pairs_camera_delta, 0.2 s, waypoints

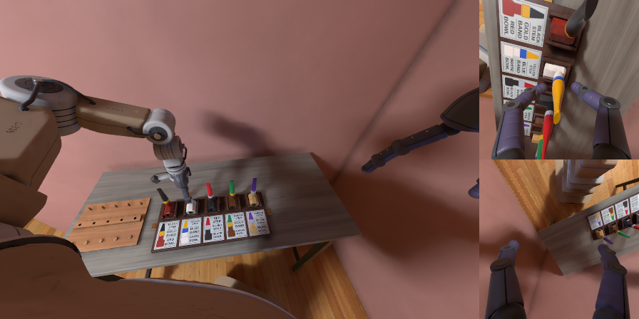R 295 29 258, 0 70 71, -94 -24 24, 126, tips 0 -74 146, 0 74 147. L -204 135 625, 0 72 70, -40 -64 66, 39, tips 0 28 146, 0 -27 146. Base. Head 20 45. Camera 652, 0 -70 -71

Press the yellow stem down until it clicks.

R: position x=+0 y=+0 z=+0 rotation rx=+0.0 ry=+0.0 rz=+0.1 index index_x=+0 index_y=+0 index_z=+0 | L: position x=+0 y=+10 z=+9 rotation rx=+0.4 ry=-6.0 rz=-6.1 grip=-1 thumb thumb_x=+0 thumb_y=+0 thumb_z=+0 index index_x=+0 index_y=+0 index_z=+0 | base forward=+0 left=+0 turn_left=+0.0
